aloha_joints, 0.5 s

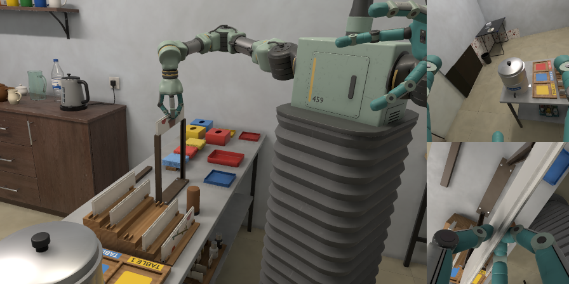R joints 63 108 -72 112 -115 98 36, 234 -583 342, -5 0 -100, -47 88 2, 3, tips 0 -14 145, 6 5 143, -3 5 144. L joints 59 59 -4 140 -122 93 -77, 422 210 657, 74 -61 -29, -59 -79 15, 142, tips 0 82 147, 71 -41 147, -71 -41 147. Torso joints 497. Base. Camera 957 450 694, -64 -69 -34, -75 66 4
[1.029, 1.025, -0.062, 2.452, -2.135, 1.624, -1.339, 1.00, 0.000, 0.082, 0.147, 0.071, -0.041, 0.147, -0.071, -0.041, 0.147, 1.093, 1.886, -1.262, 1.948, -2.014, 1.713, 0.634, 0.02, 0.000, -0.014, 0.145, 0.006, 0.005, 0.143, -0.003, 0.005, 0.144, 0.497, 0.000, 0.000, 0.000]

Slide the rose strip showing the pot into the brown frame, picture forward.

[1.029, 1.024, -0.063, 2.451, -2.135, 1.623, -1.340, 1.00, 0.000, 0.082, 0.147, 0.071, -0.041, 0.147, -0.071, -0.041, 0.147, 1.124, 1.907, -1.346, 1.946, -1.963, 1.597, 0.651, 0.34, 0.000, 0.023, 0.116, -0.030, -0.017, 0.101, 0.034, -0.020, 0.097, 0.497, 0.000, 0.000, 0.000]
